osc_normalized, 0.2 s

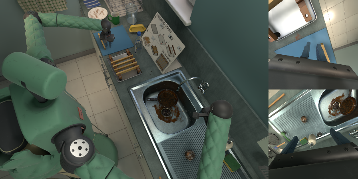R 683 -409 1221, 0 0 -100, 36 93 0, 110. L 577 567 959, -1 -1 -100, -71 71 0, 22. Base. Camera 215 -485 2140, 25 42 -87, 86 -50 0

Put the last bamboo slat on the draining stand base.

[0.002, 0.000, -0.001, 0.000, 0.000, 0.000, -1.00, -0.026, 0.282, -0.025, 0.011, -0.005, 0.408, 0.60, 0.000, 0.000, 0.000]
